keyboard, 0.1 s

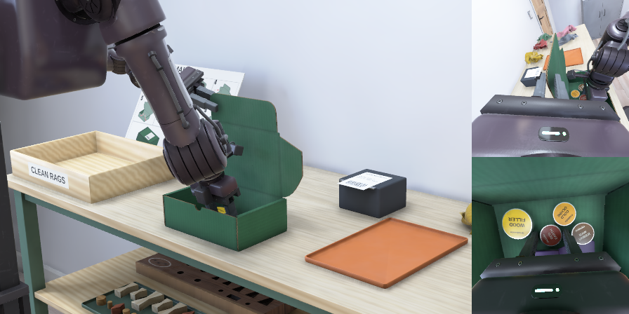R -47 614 1641, 22 95 22, 71 0 -70, 50. L -59 362 1748, 82 30 -49, -57 41 -71, 16. Base. Camera 631, -1 27 96, 100 4 0

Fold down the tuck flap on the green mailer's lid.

L> a3 f2 s4 i9 l6 x1
